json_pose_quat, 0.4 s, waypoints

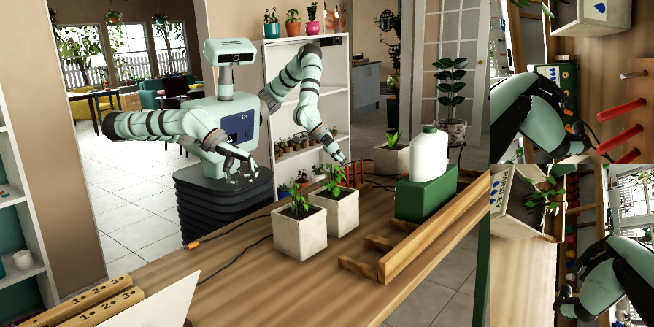R 557 -421 237, 35 -30 -89, 73 68 5, 10, tips 15 23 91, 14 56 92, 6 37 62. L 532 74 152, 14 56 -82, -88 45 16, 11, tips 14 -23 90, 14 -56 92, 5 -36 62. Base. Camera 1221 -1045 564, -69 66 -29, 71 70 -9
{"right": {"position": [0.557, -0.421, 0.237], "rotation": [0.226, 0.392, 0.889, -0.072], "gripper": 0.010, "thumb": [0.015, 0.023, 0.091], "index": [0.014, 0.056, 0.092], "middle": [0.006, 0.037, 0.062]}, "left": {"position": [0.532, 0.074, 0.152], "rotation": [0.208, -0.478, 0.825, 0.217], "gripper": 0.011, "thumb": [0.014, -0.023, 0.090], "index": [0.014, -0.056, 0.092], "middle": [0.005, -0.036, 0.062]}, "base": [0.000, 0.000, 0.000]}

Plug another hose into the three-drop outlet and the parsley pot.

{"right": {"position": [0.560, -0.417, 0.238], "rotation": [0.225, 0.391, 0.889, -0.074], "index": [0.014, 0.055, 0.092]}, "left": {"position": [0.536, 0.078, 0.151], "rotation": [0.205, -0.478, 0.826, 0.216], "index": [0.014, -0.056, 0.091], "middle": [0.005, -0.037, 0.062]}, "base": [-0.024, -0.096, 0.000]}
